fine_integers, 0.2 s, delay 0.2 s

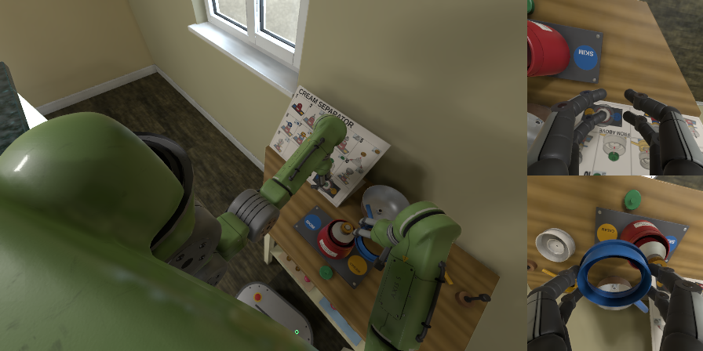R 435 -106 981, 25 0 -97, 1 100 0, 93, tips 18 -56 147, 18 53 147, -18 53 147, -18 -56 147. L 537 161 932, 0 1 -100, 7 100 1, 24, tips 19 20 146, 18 -20 147, -18 -20 146, -18 20 147. Base. Camera 90 43 1591, 44 34 -83, 61 -79 0
43470,-10633,98121,98,28913,-7,9292,1833,-5573,14748,1842,5319,14727,-1842,5347,14694,-1842,-5589,14708,53671,16142,93156,1141,31368,131,2408,1881,2010,14650,1842,-1998,14670,-1842,-2037,14647,-1842,2019,14657,0,0,0

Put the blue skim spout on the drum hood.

44073,-7311,98658,-4565,28595,559,7808,1811,-4080,14806,1842,3066,14685,-1842,2879,14664,-1842,-2857,14682,53665,16125,93165,1141,31369,129,2441,1880,2034,14657,1842,-2034,14680,-1842,-2012,14699,-1842,2068,14721,5,1,1
